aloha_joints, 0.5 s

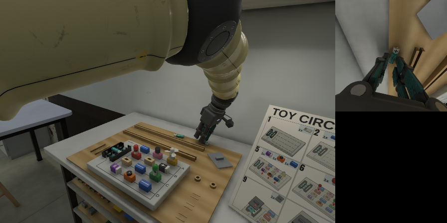R joints 112 47 22 53 -19 -56 -77, 896 -669 844, 24 28 -93, -76 65 0, 21. Torso joints 596. Camera 197 -602 1213, 93 12 -35, 13 -99 1
[1.960, 0.821, 0.385, 0.928, -0.330, -0.976, -1.340, 0.19, 0.596]

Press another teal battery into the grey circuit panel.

[1.949, 0.822, 0.388, 0.927, -0.326, -0.968, -1.341, 0.19, 0.596]
